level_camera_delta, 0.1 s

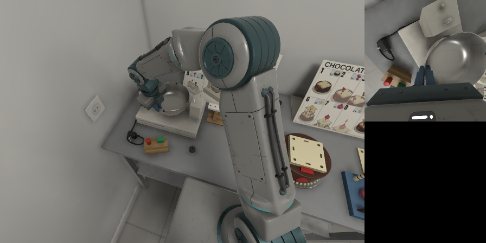R -104 579 467, 10 99 12, 61 -15 78, 4. Base. Camera 719, 0 83 56, 100 0 0

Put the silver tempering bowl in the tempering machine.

R500504502501500500496 B500500500
